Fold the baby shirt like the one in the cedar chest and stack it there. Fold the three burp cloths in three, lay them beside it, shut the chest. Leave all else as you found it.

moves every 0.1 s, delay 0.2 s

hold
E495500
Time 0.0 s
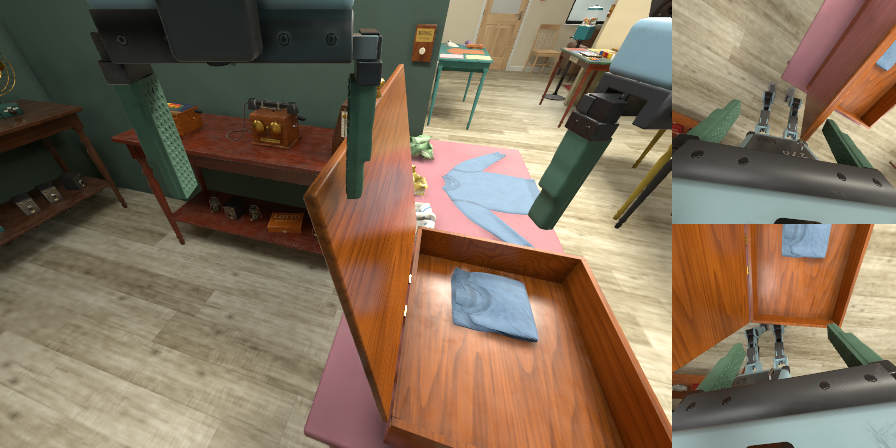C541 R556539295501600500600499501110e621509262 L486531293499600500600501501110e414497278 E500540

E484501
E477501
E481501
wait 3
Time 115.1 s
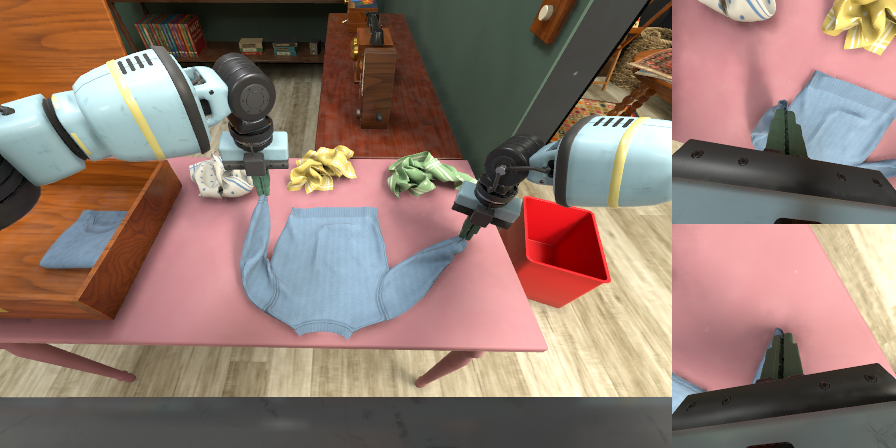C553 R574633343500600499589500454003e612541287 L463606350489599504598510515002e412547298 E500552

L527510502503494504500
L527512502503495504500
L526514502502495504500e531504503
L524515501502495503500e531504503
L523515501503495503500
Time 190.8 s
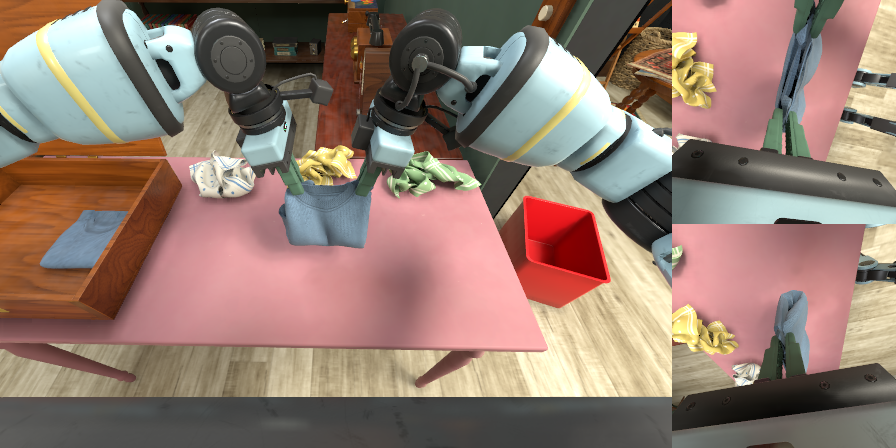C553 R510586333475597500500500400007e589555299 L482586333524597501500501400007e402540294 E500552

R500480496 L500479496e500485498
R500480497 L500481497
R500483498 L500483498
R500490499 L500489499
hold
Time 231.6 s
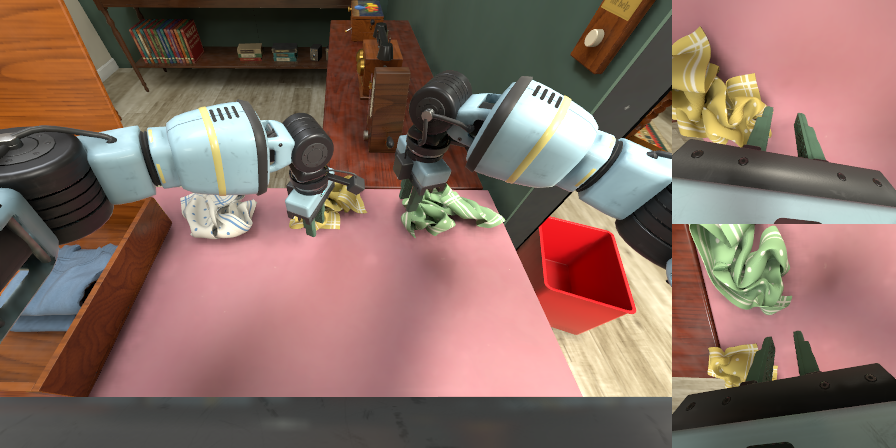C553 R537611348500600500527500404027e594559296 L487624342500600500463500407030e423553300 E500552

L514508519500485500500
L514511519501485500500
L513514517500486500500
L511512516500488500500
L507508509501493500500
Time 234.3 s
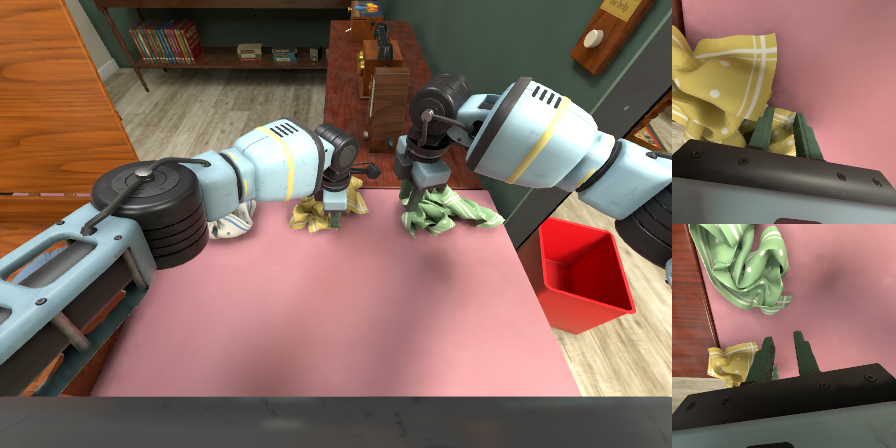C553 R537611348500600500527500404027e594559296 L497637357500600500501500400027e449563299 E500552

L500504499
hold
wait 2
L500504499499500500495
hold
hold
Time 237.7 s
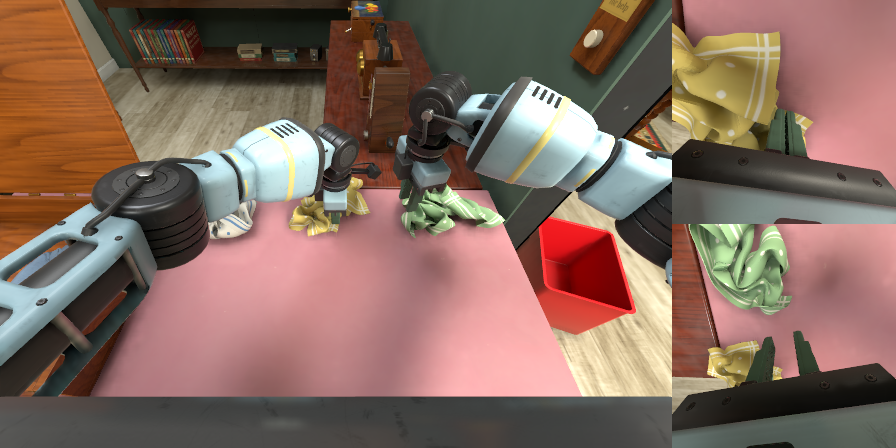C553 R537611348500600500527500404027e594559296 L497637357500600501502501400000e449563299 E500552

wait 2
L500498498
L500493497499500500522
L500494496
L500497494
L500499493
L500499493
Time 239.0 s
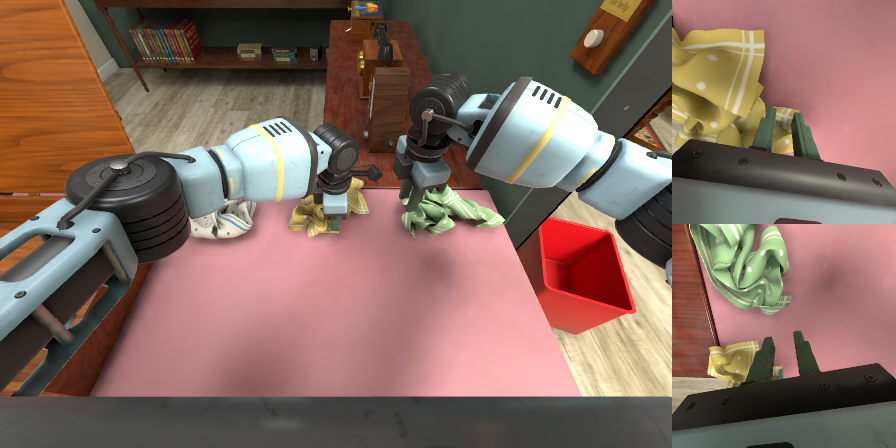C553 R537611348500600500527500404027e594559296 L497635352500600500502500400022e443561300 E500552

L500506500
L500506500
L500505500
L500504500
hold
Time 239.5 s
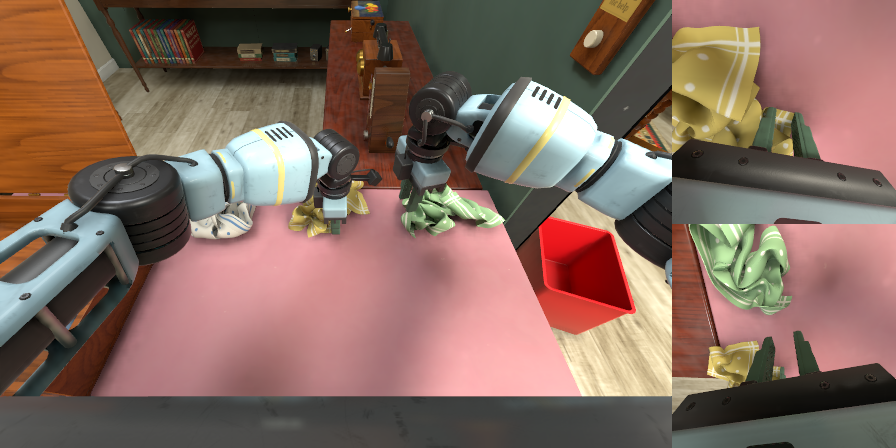C553 R537611348500600500527500404027e594559296 L497638351500600500502500400022e443562300 E500552

hold
L500504500500500500496
hold
hold
hold
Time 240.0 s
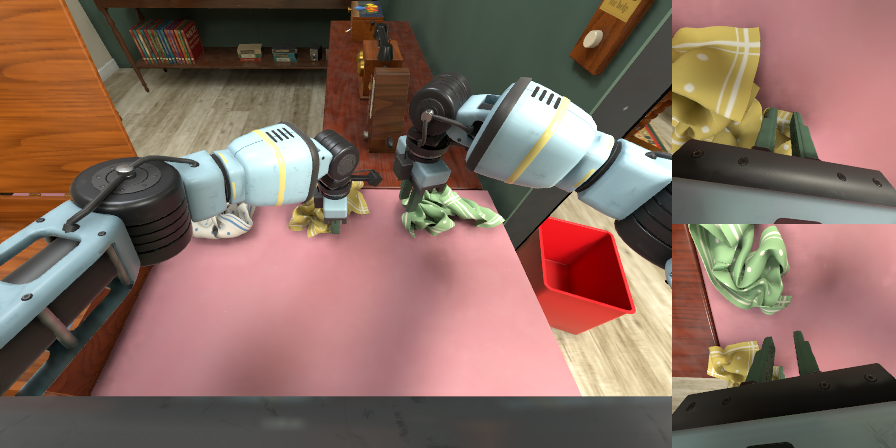C553 R537611348500600500527500404027e594559296 L497638352500600500502500400018e443562300 E500552

L500504500500501500497
hold
hold
hold
L500504500499500500495
hold
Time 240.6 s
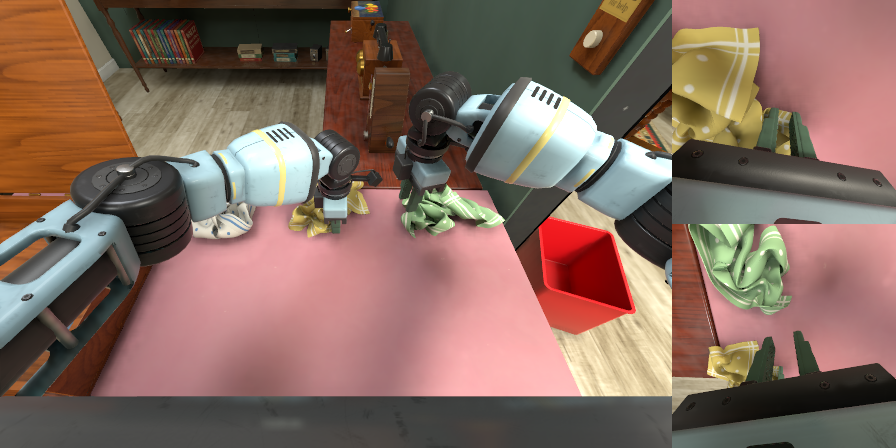C553 R537611348500600500527500404027e594559296 L497638352500600500501500400016e444562300 E500552

L500504499500500500500
hold
L500504499500500500497
hold
hold
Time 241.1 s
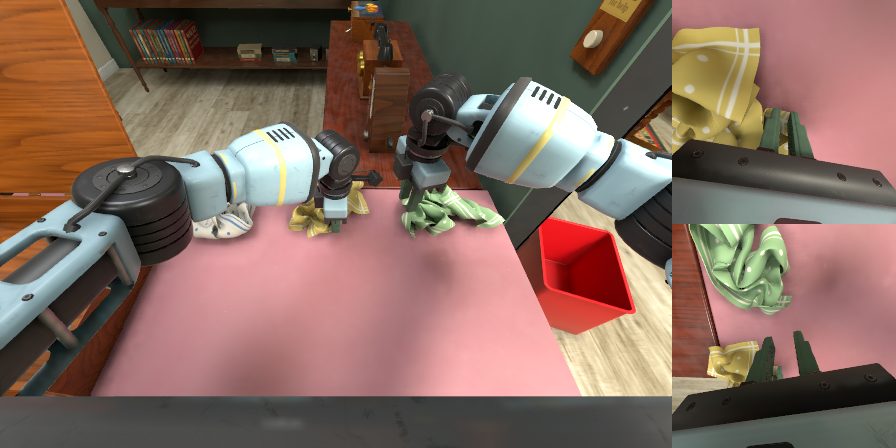C553 R537611348500600500527500404027e594559296 L497638352500600500501500400008e444562300 E500552

hold
L500504500499500500497
hold
L500504499500500500507
hold
L499504500500500499495
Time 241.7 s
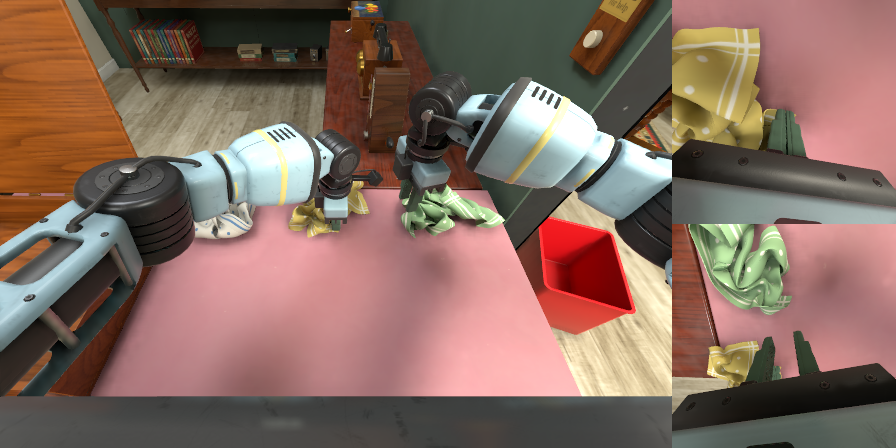C553 R537611348500600500527500404027e594559296 L497638352500600500501500400001e444562300 E500552

hold
hold
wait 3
L499497500
L499491499500500500538
L500491499500500500500
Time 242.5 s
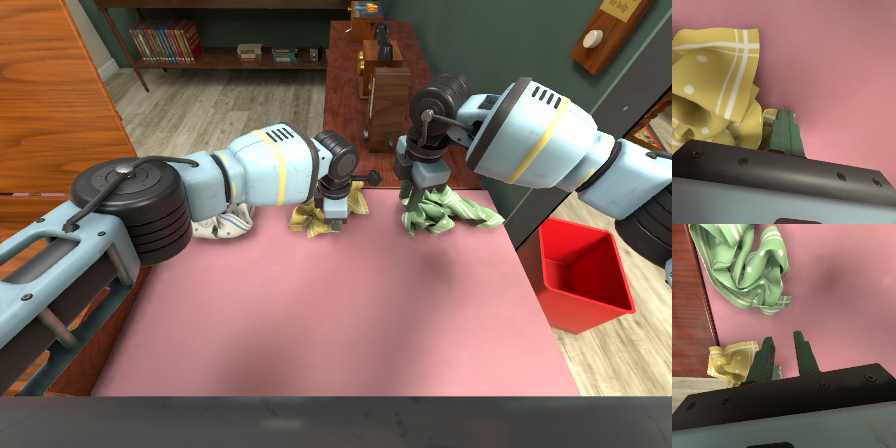C553 R537611348500600500527500404027e594559296 L497638352500600500501500400000e443562300 E500552

L500496498
L499500498
L499501498
L499502498
L500504499
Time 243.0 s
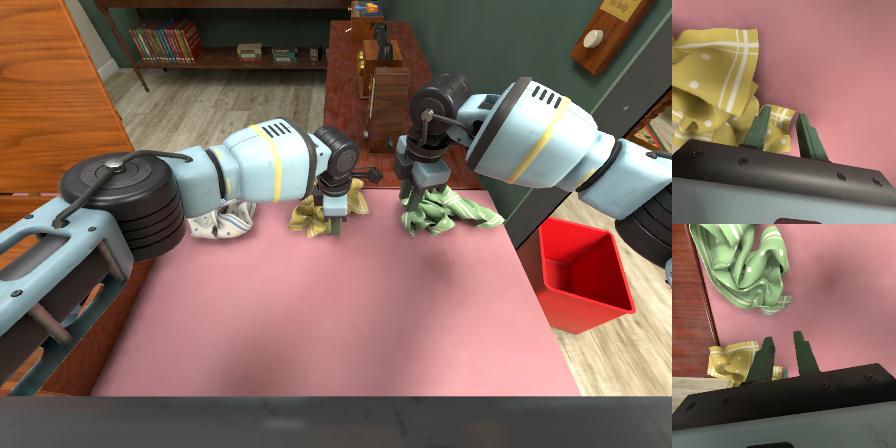C553 R537611348500600500527500404027e594559296 L497635351500600500501500400038e442561300 E500552

L500506500
L500506500
L500506500
L500505500500500500496
L500503501
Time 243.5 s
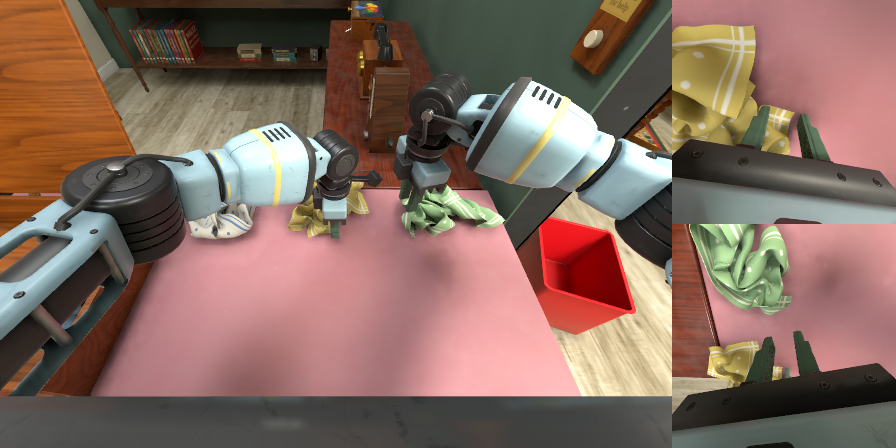C553 R537611348500600500527500404027e594559296 L497637350500600500501500400038e441562300 E500552

L500503502500500500493
L500503502
L500503502499500500495
L500503502
L500503502499500500496
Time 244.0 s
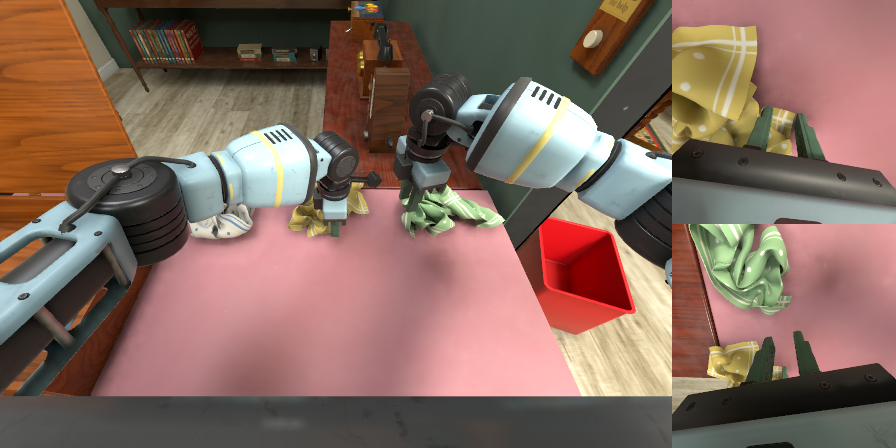C553 R537611348500600500527500404027e594559296 L497638351500600501501501400030e442563300 E500552

L500503502
L500503502500500500497
L500503502
L499503502
hold
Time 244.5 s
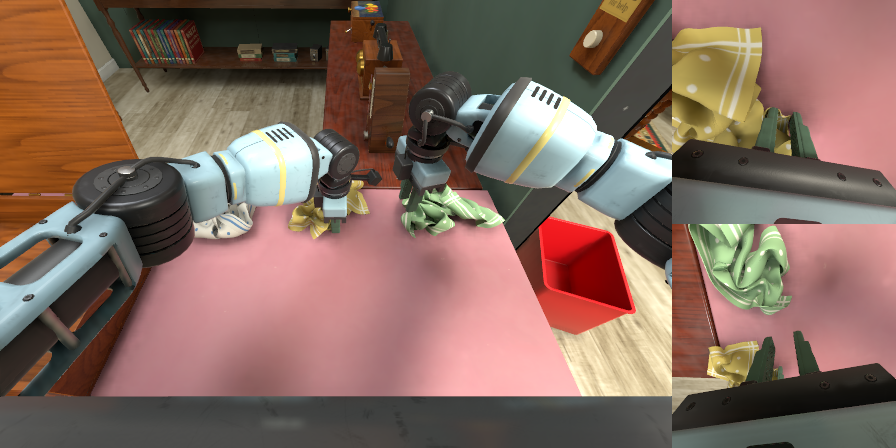C553 R537611348500600500527500404027e594559296 L497638352500600500501500400018e444563300 E500552

hold
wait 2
L499503501500500500493
L499502502500500500491
hold
L500502501499500500495
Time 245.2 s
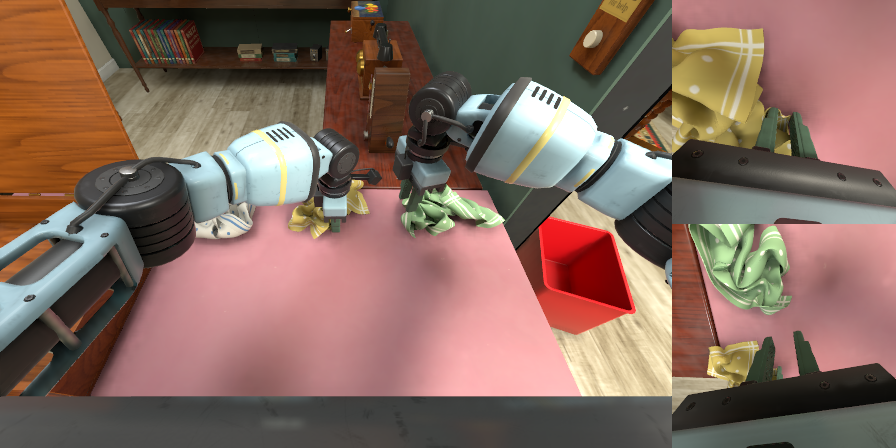C553 R537611348500600500527500404027e594559296 L497638353500600501501501400009e444563300 E500552

L500501501
L500501501
hold
hold
hold
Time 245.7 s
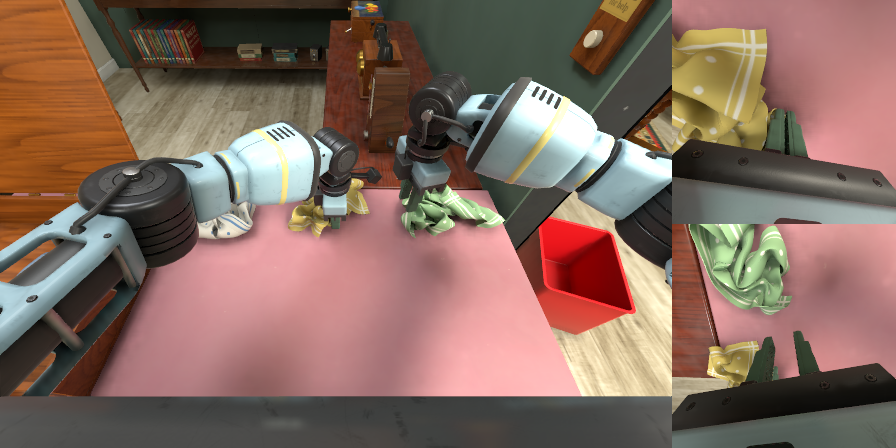C553 R537611348500600500527500404027e594559296 L497638353500600500501500400002e445563300 E500552

L498491495500504500500
L496482491500509500500e482485505
L494483489501511500500
L493492486500512500500
L491496485500513500500
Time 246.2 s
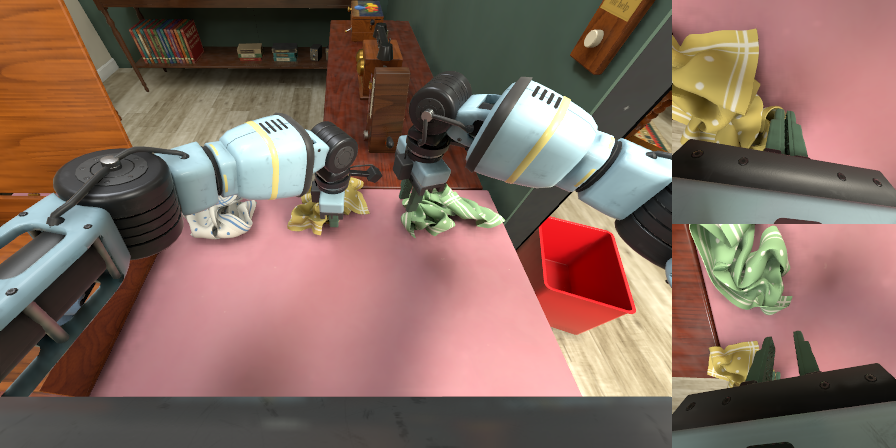C553 R537611348500600500527500404027e594559296 L495632350500600500491500400002e439558301 E500552

L490498484500514500500
L488499483500514500500
L486499482499514501500
L484499482499514501500
L484499481500514500500
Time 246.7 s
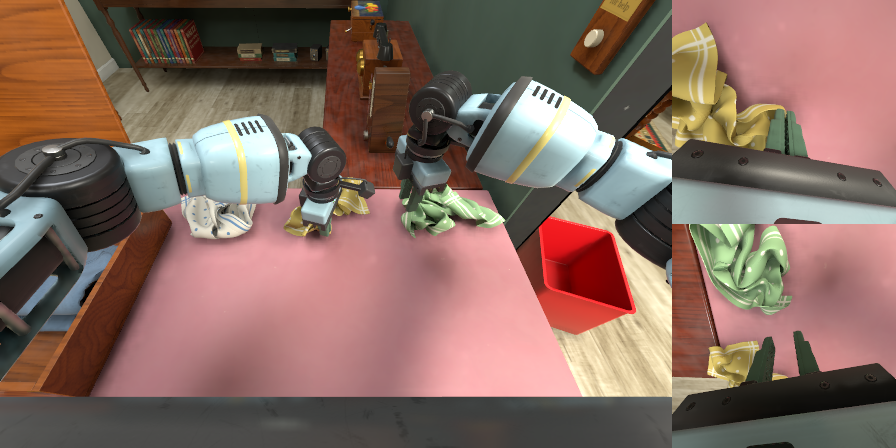C553 R537611348500600500527500404027e594559296 L490631342500600501468501405002e429557301 E500552

L482499481500515500500
L481499481500515500500
L480500480500514500500e475494494
L479500480500513500500e474493493
L478500481500513500500
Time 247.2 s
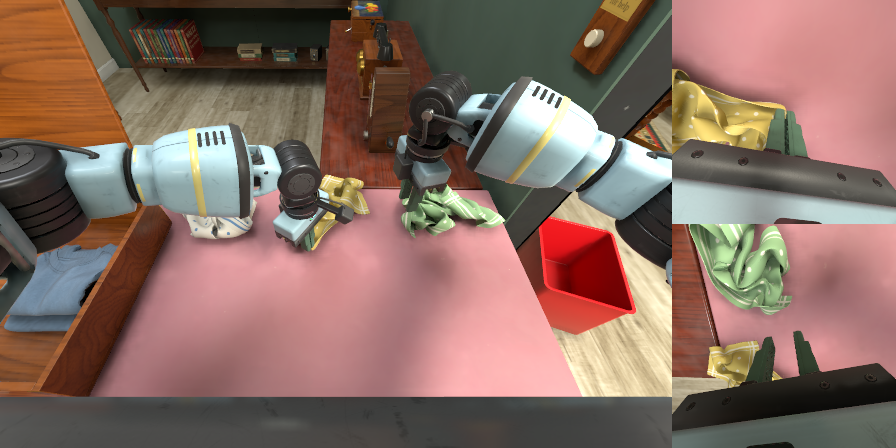C553 R537611348500600500527500404027e594559296 L481631332500600500444500417002e416555299 E500552

L478501481499512500500
L478499482499512501500
L480500483500510501500
L488500489500506500500
hold
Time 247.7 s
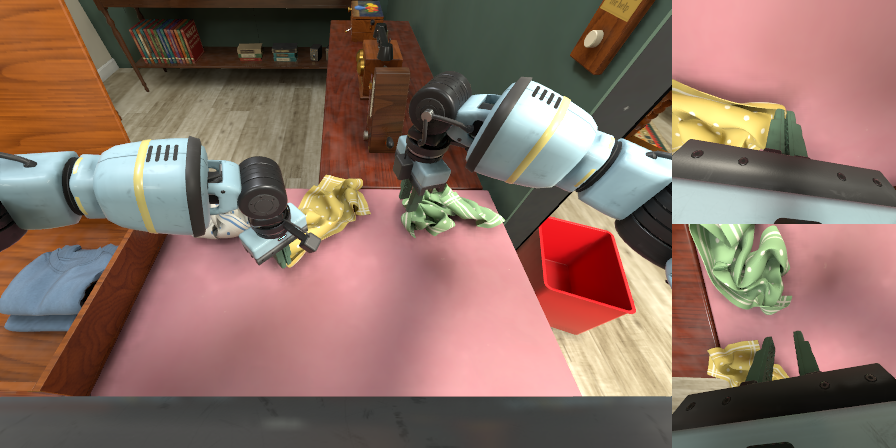C553 R537611348500600500527500404027e594559296 L468630320500600500425500433002e400553293 E500552

L500500500
hold
hold
R488505509500503500512
R477511518500506500500
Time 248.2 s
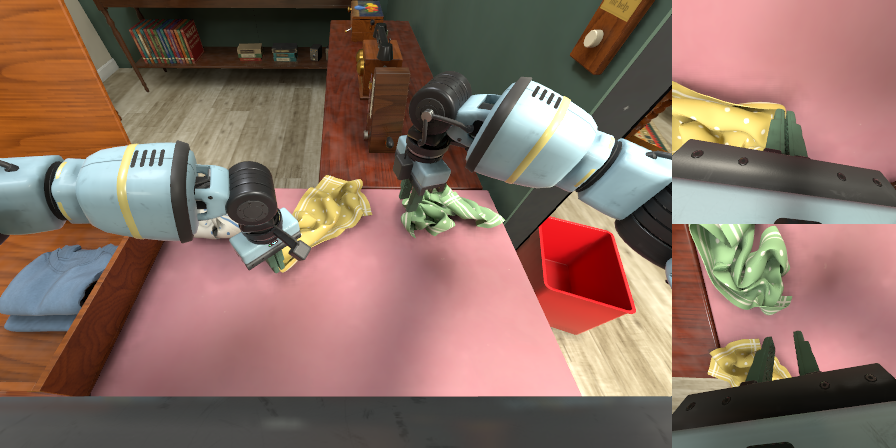C553 R537611348500600500527500404027e594559296 L467630319500600500424500435002e399553292 E500552

R472517522499508500500
R474520523500509500500
R478524521500509500500
R482526519501508500500
R486529517501507500500
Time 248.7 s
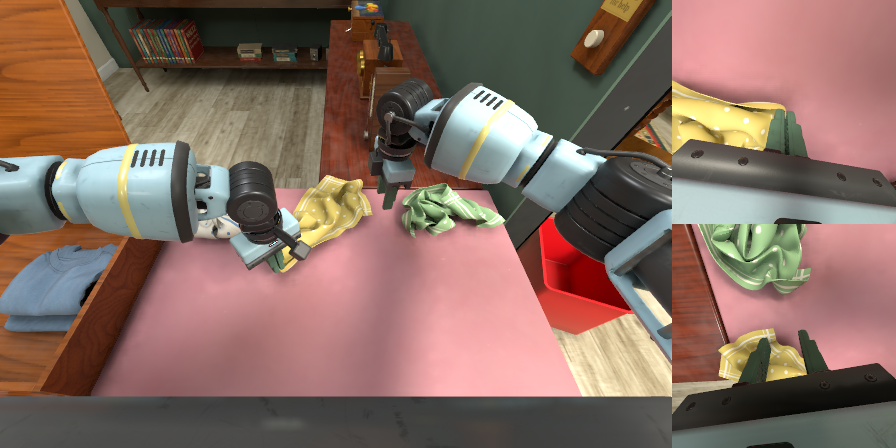C553 R525619357500600499515499401039e579561300 L467631319500600500424500435002e399553292 E500552

R490528514501506500500
R495518507
R499506502500501500500
hold
hold
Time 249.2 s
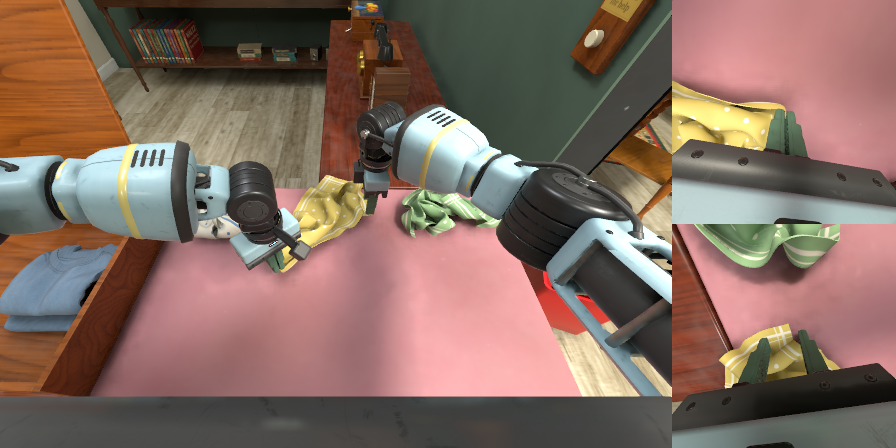C553 R520631364500600500505500400039e563566301 L467631319500600500424500435002e399553292 E500552

R500505501501498500500
R500510501500497500500
R500512500500496500500
R500511501500496500500
R501512500500497500500
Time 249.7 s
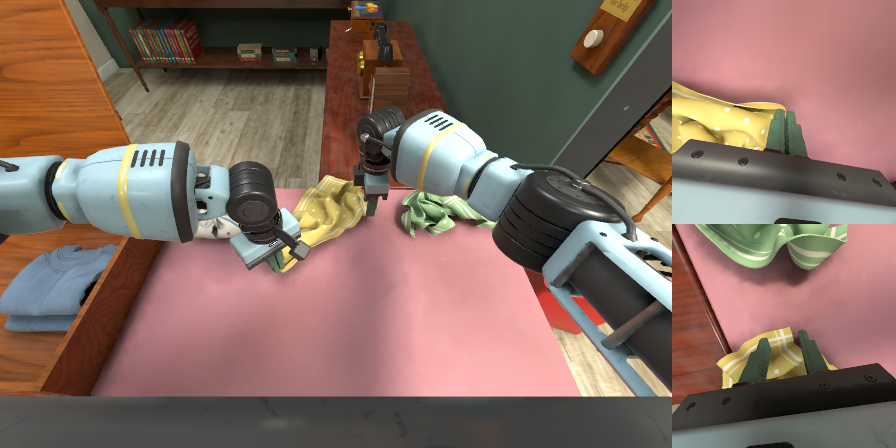C553 R520633364500600500508500400039e562567301 L467631319500600500424500435002e399553293 E500552

R500511500500498500495
R500507502
R500503502500500500495
R500503503
R500503503500500500493
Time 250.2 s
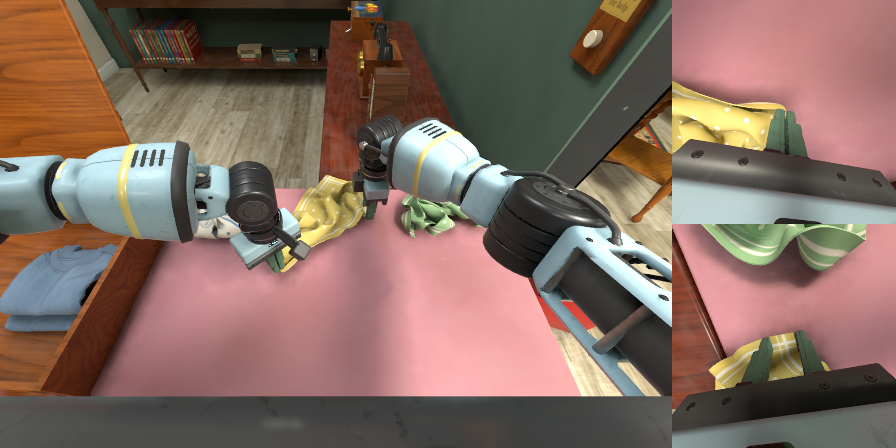C553 R520638365500600500512500401029e559569300 L467630319500600500424500435002e399553293 E500552

R500503503
R500503502499500500496
R500503503
R500503503500501500493
hold
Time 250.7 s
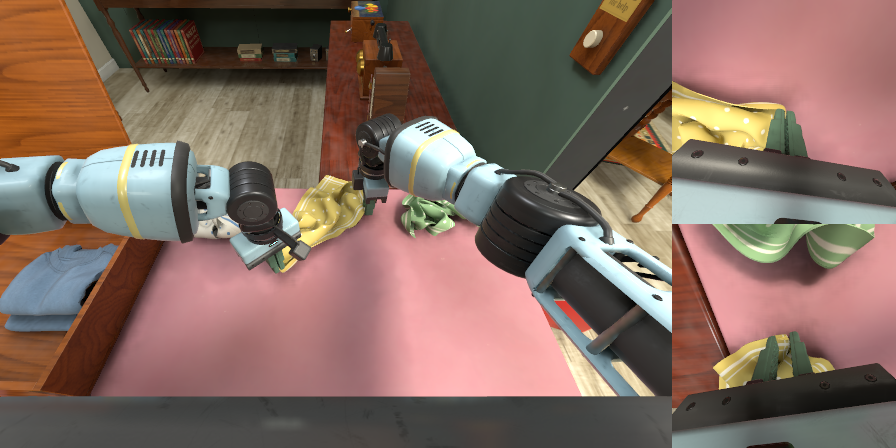C553 R520638366500600500512500401017e556568300 L467631319500600500424500435002e399553293 E500552

R500502501500500500495
R500502501
R500502502
R500501502500500500495
hold
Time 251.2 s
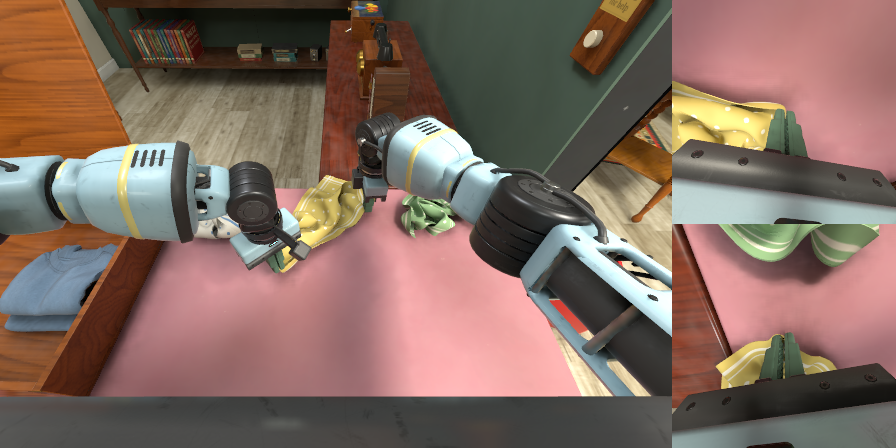C553 R520638367500600500512500401005e555568300 L467630319500600500424500435002e399553293 E500552

hold
hold
R501490497 L499492500500503500500
R502479493499501500500 L498484499500506500500
R503472491 L498479498500507500500
R503472490500501500500 L498480496500507501500e496486499
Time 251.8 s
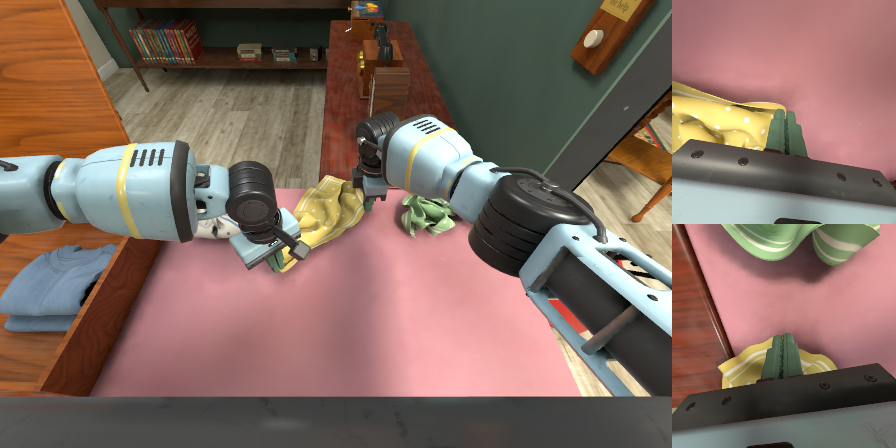C553 R520636367500600500512500401002e556567300 L467629319500600500423500436002e399552292 E500552

R503472489500502500500 L498478497500507500500e497485499
R503471488 L498477497500507500500
R504470487499501500500 L498476497500507500500
R504471486499501500500 L497476497500507500500
R504471485 L497476497500507500500
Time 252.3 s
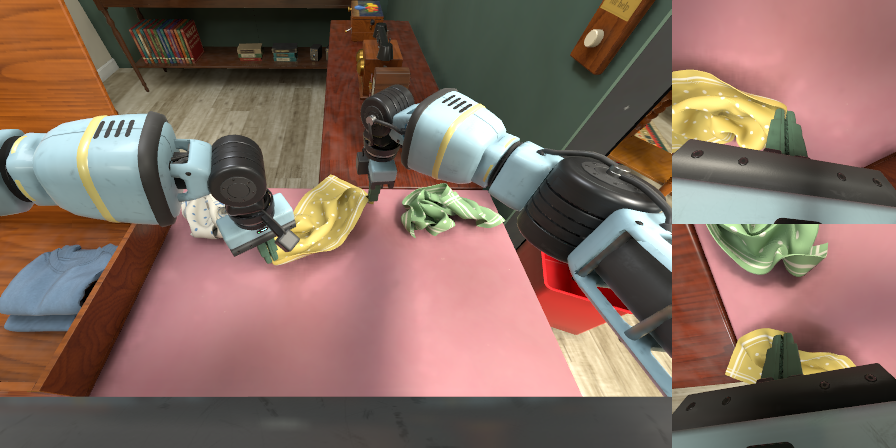C553 R521619361500600500509500400002e571560301 L466616318500600500415500447002e395544291 E500552

R504471484500501500500 L498474497500507500500
R505470483 L498474497499507501500
R506470482499501500500 L498474497500506501500e497485497
R506470481499501500500 L498474497500506500500e496485496
R506470481 L498473498500507500500e497484496
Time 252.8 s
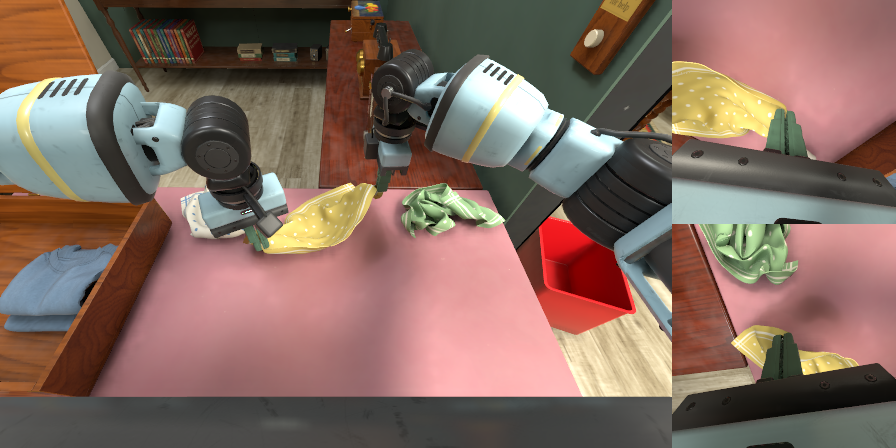C553 R524605354500600501507501400002e580556301 L465604316500600500409500458002e394539290 E500552

R505471480500501500500 L498473498500507500500
R506471479e516484496 L498474497500507500500
R506472478499501500500e515478496 L498474497499506500500
R507472478e515474495 L498473497500506500500
R507472477499501500500e514474494 L498474497500507500500
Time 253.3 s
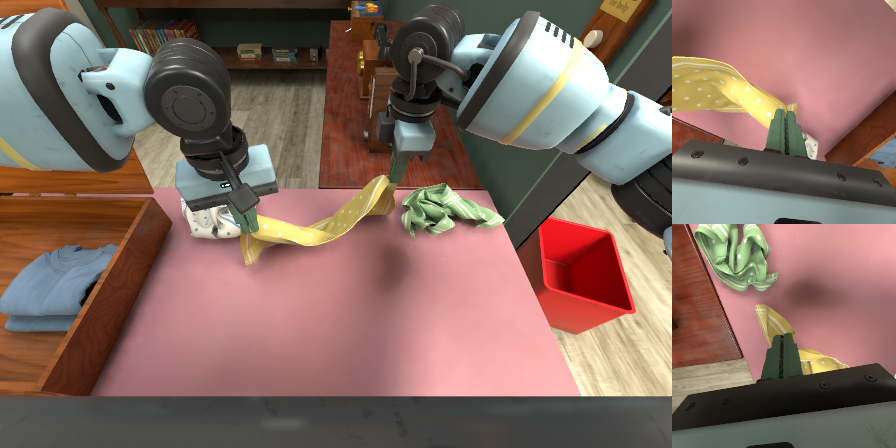C553 R527589343500600501505501400002e589549299 L464589315500600500405500469002e392531288 E500552

R507474476e515474492 L498474497500507500500
R507474477500501500500e514474491 L498475498500506501500
R507476477e513480491 L498475498500506501500
R507477476e512483491 L499476498500506500500
R507478476499501500500e512478490 L499477498500506500500
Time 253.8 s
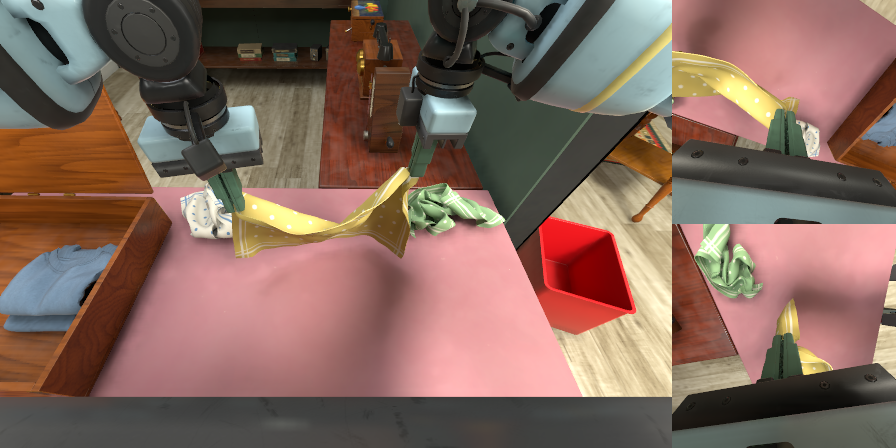C553 R531572329500600501503501400002e599533294 L463574313500600500402500482002e392524285 E500552

R507479477e511480490 L499478498500505500500
R506480478e509486491 L499479497500505500500e501493498
R506481479500501500500e509488491 L499479498500505500500e500492497
R506485480e508488491 L498483498499505500500
R504488488e506490493 L500487499500503500500
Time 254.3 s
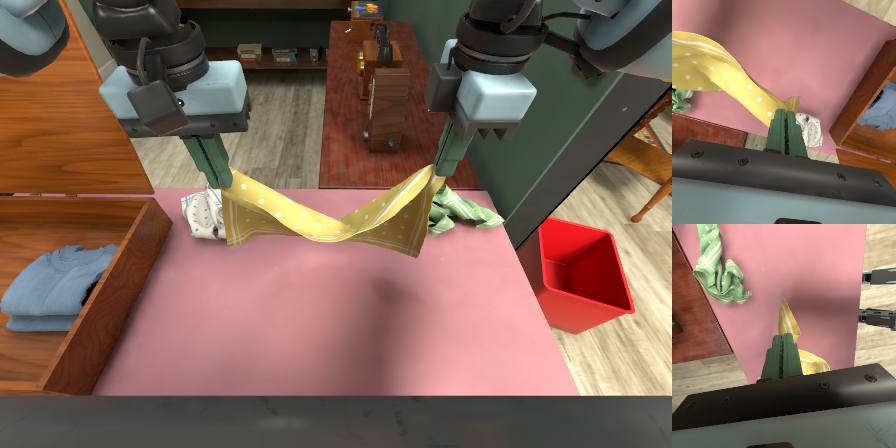C553 R534561317500600500502500400002e605524289 L462562312500600500400500492002e392519284 E500552

Re501496498
R500500500
hold
hold
hold
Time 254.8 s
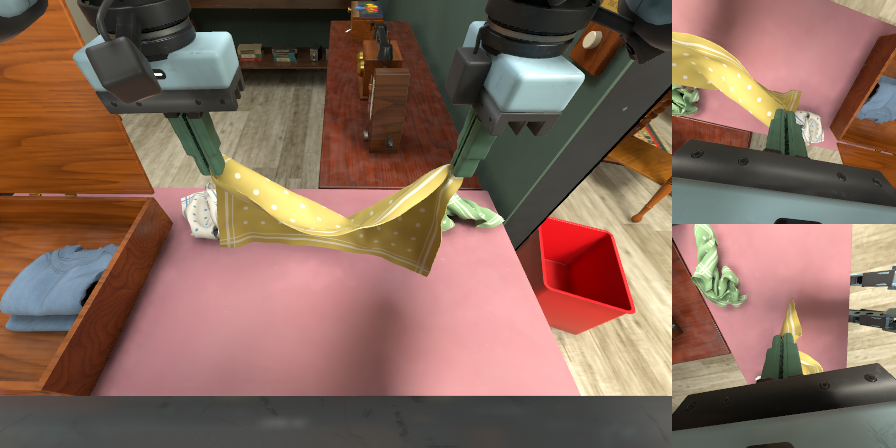C553 R536558313500600500501500400002e606522287 L462558312500600500400500495002e392518284 E500552

hold
hold
hold
hold
hold
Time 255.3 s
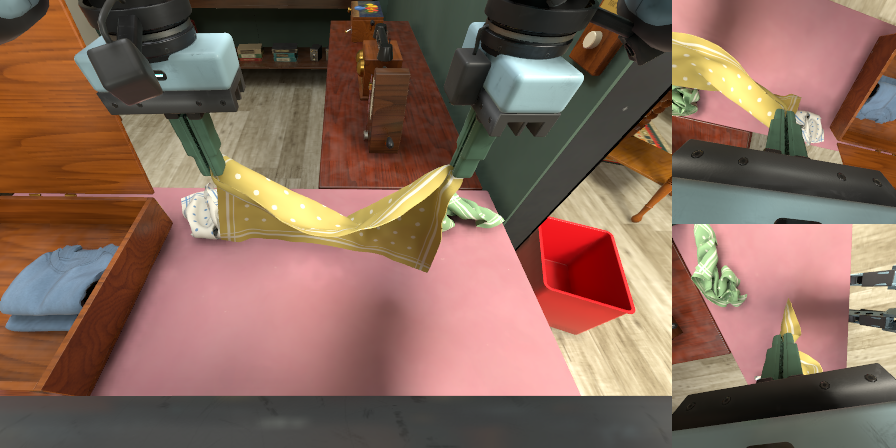C553 R536558313500600500501500400002e606522287 L462558312500600500400500495002e392518284 E500552

hold
hold
hold
hold
hold
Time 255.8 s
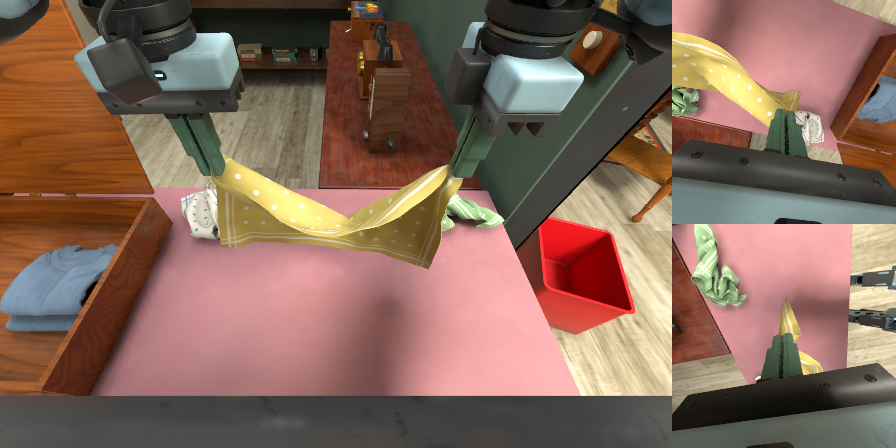C553 R536558313500600500501500400002e606522287 L462558312500600500400500495002e392518284 E500552

hold
hold
hold
hold
hold
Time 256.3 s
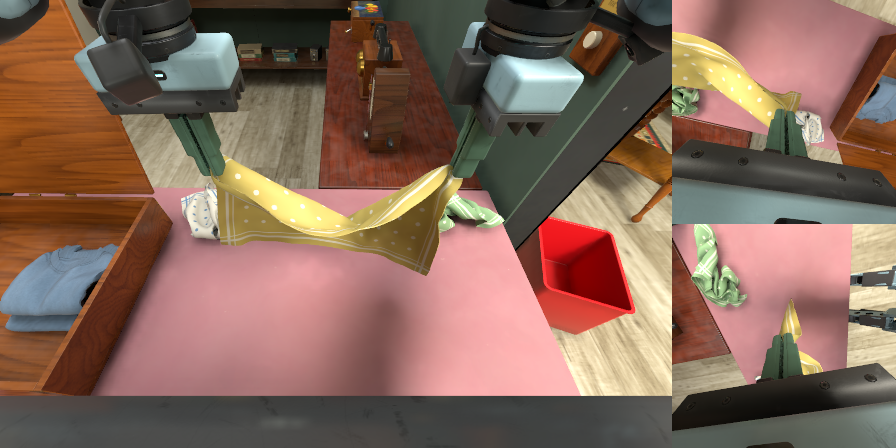C553 R536558313500600500501500400002e606522287 L462558312500600500400500495002e392518284 E500552

hold
hold
hold
hold
hold
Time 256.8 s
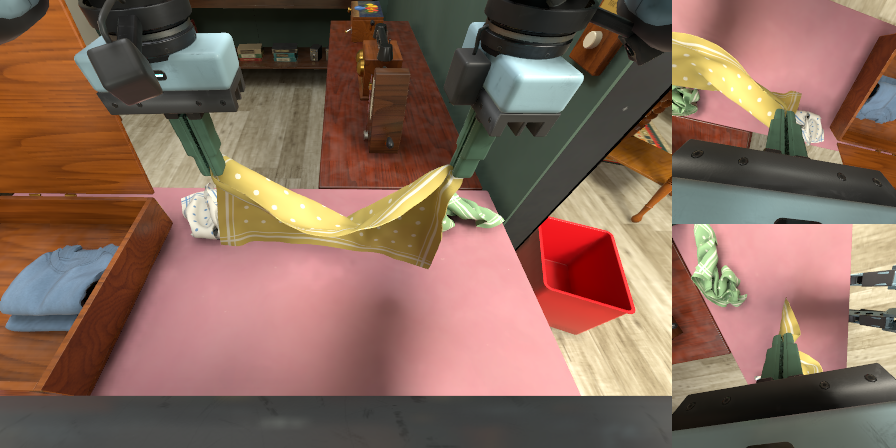C553 R536558313500600500501500400002e606522287 L462558312500600500400500495002e392518284 E500552

hold
hold
hold
hold
hold
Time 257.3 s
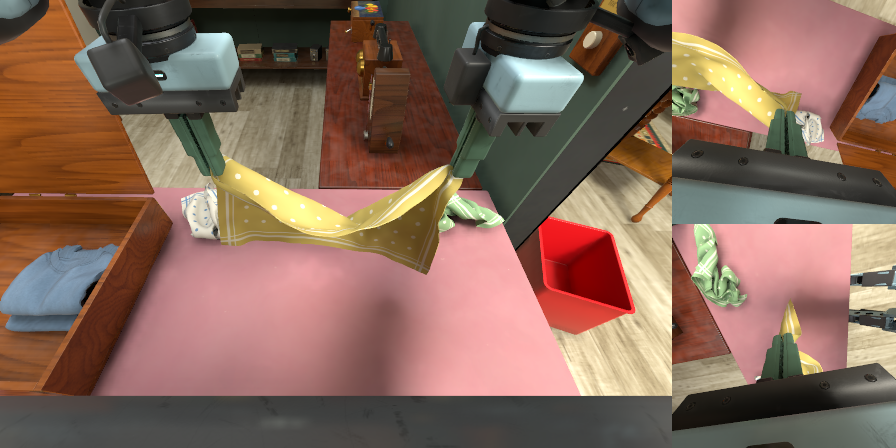C553 R536558313500600500501500400002e606522287 L462558312500600500400500495002e392518284 E500552

hold
hold
hold
hold
R502506506 L499505507
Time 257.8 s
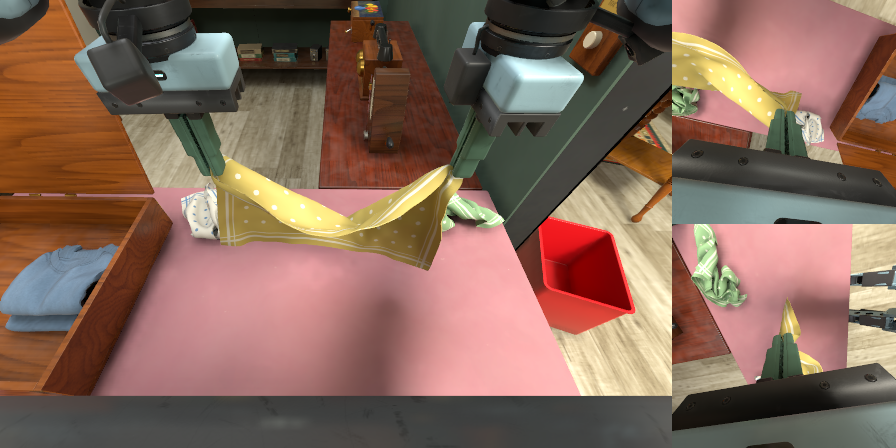C553 R536558313500600500501500400002e606522287 L462558312500600500400500495002e392518284 E500552

R503511513 L499511513500501500500
R504515517 L499515516500501500500
R503516518 L499516518
R504516518 L499516518501501500500
R504516518 L499517518
